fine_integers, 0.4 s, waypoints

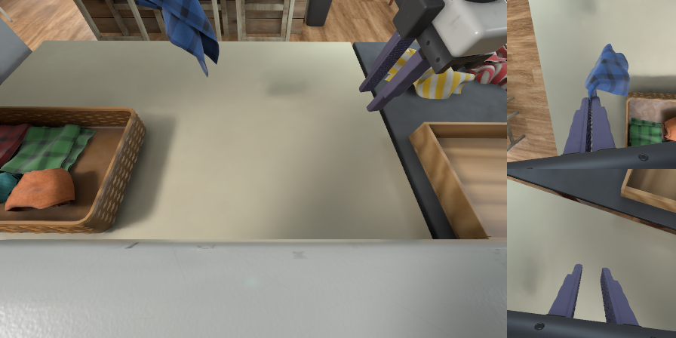R 426 -209 906, 21 0 -98, -96 -17 -21, 30. L 511 145 1106, 28 9 -96, -96 -7 -28, 3. Base. Head 0 60. Camera 137 0 1146, 50 0 -87, 0 -100 0
42584,-20909,90611,-22898,19292,-2411,3025,51079,14525,110615,-21181,19428,-2047,333,0,0,0,-1,10460

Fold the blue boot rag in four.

42581,-20936,90677,-22848,19273,-2415,3025,50079,12325,110615,-20523,19972,-1379,607,-6,0,2,-11,10454
